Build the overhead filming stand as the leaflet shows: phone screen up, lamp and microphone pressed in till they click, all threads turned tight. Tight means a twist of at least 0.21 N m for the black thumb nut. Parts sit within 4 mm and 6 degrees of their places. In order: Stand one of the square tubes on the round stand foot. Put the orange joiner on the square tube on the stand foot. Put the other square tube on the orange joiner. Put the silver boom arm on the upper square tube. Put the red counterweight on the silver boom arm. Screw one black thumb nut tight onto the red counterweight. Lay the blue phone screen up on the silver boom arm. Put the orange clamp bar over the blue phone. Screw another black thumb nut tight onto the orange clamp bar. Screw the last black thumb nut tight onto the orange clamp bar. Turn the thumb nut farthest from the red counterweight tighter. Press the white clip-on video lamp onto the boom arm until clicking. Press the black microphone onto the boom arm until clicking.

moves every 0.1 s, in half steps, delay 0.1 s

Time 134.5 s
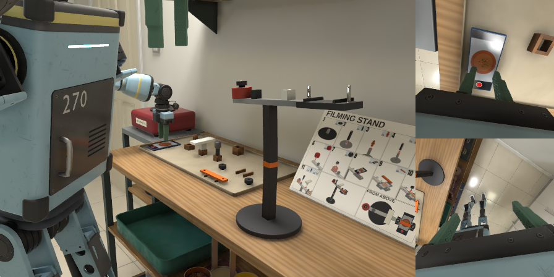C516 R487504390500600500477501403110e443485338 L451615647500600499562500421035e394537599

hold
hold
L502508501
L502516501
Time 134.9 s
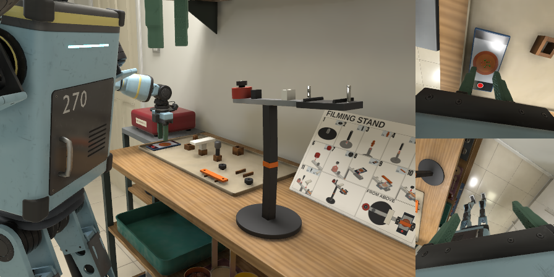C516 R487505390500600500477500403110e443485338 L451615647500600500562500422035e395538599

L502520501
L501520503
L503518502
L502516501
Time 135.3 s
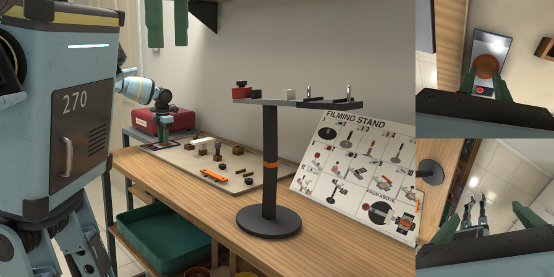C516 R487505390500600500477500403110e443485338 L451620648500600500562500422035e396539599

L500510500
L500504500
hold
hold
L500504500
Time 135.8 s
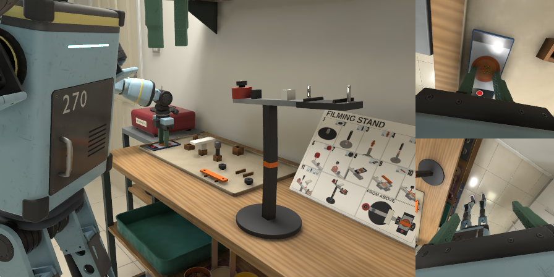C516 R487505390500600500477500403110e443485338 L451621648499600500562500422035e397540599

L500510500498498499500
L500514500
L500516500
hold
hold
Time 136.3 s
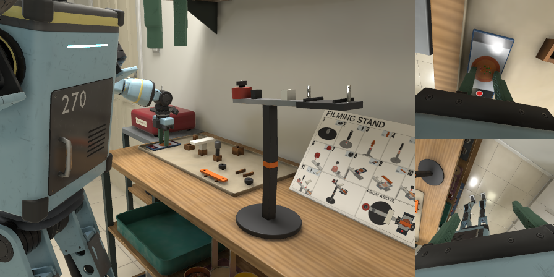C516 R487505390500600501477501403110e443485338 L451622648500600500563500422035e398541599

L499514497
L500514496
L501514491
L501516487
L500514484
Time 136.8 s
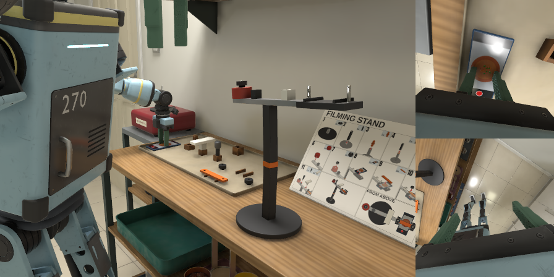C516 R487505390500600501477501403110e443485339 L451622648500600500563500422034e397540599

L501514482497500501503
L498514483
L497516485
L496516491
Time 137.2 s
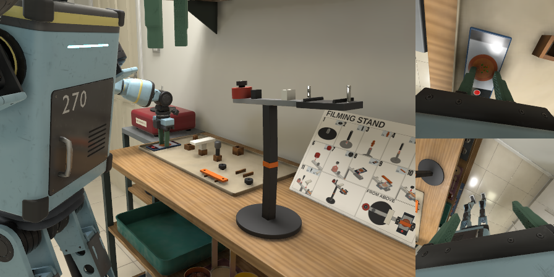C516 R487505390500600501477501403110e443485338 L452622645500600500563500422036e396540599

hold
hold
hold
L495512493496502502500
L495506493
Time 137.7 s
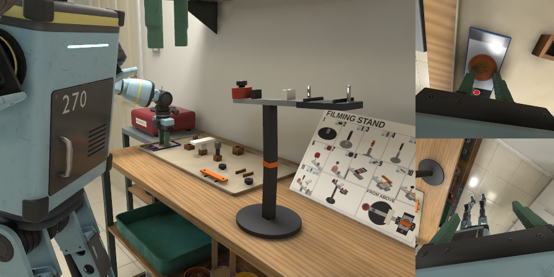C516 R487505390500600501477501403110e443485338 L452622645501600500563500422036e396540598

L494494494
L492480493496500502540
L483474486500500500540
L469480473501498498536
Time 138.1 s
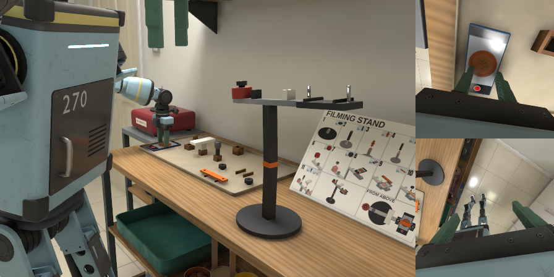C516 R487504390500600500477500403110e443485338 L451619644499600499562499422052e395539599

L460492470501498498500
L461500475
L474502485e474488489
hold
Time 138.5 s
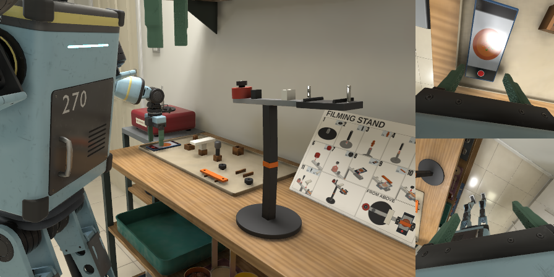C516 R487504390500600500477500403110e443485338 L443618638500600500563500422080e385537595

L500500500500500500500
L500502500
hold
hold
hold
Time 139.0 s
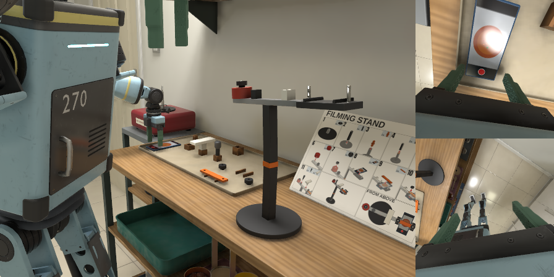C516 R487505390500600500477500403110e443485339 L443618638500600500563500422080e384536594

L503508511501500498500e508492507
L505516519502502497500e515486513
L504520514e515492511
L501520505
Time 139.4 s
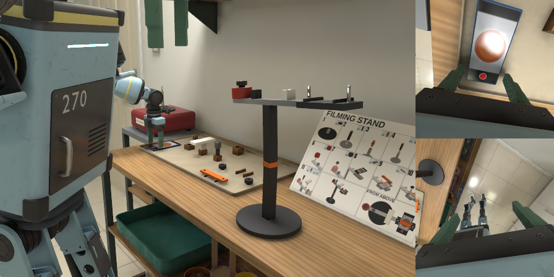C516 R487504390500600500477500403110e443485338 L443620640502600500562499422080e386534596

L499520502
L500518500
hold
L500504500
